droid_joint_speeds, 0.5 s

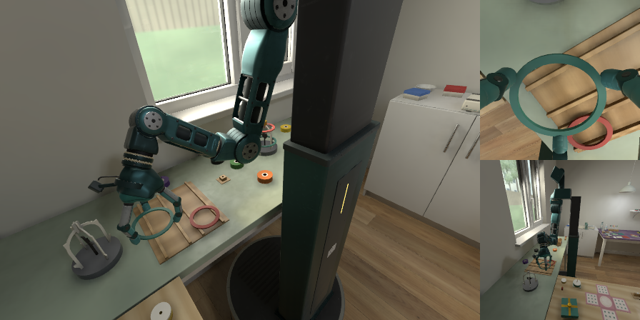R joints -79 11 117 23 -93 151, 111 391 86, 1 3 -100, 45 -89 -2, 95, tips 0 -59 152, 48 27 152, -47 27 152. Torso joints 675. Base. Camera -331 447 481, 67 -52 -53, -65 -75 -8

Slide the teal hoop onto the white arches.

[0.13, 0.70, -0.57, 0.20, -0.18, -0.28, 0.46, 0.000, 0.000, 0.000, 0.000, -0.002, -0.002, 0.000, 0.000, 0.000, 0.000, 0.000, 0.000, 0.000]
